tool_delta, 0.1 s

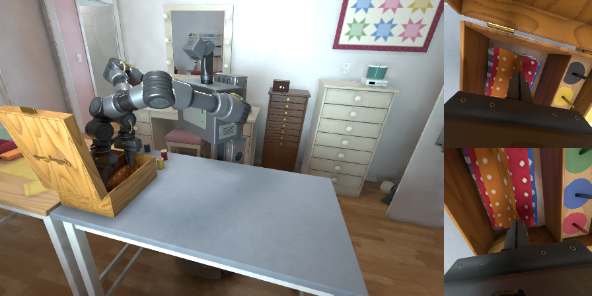R -402 501 884, -1 100 -3, -97 0 26, 2. L -446 500 718, -5 98 -17, -97 0 26, 2. Base. Camera 590, 1 42 91, 100 -3 0

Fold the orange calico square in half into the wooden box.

R500511511500500500498 L498511511500500500498 B500500500
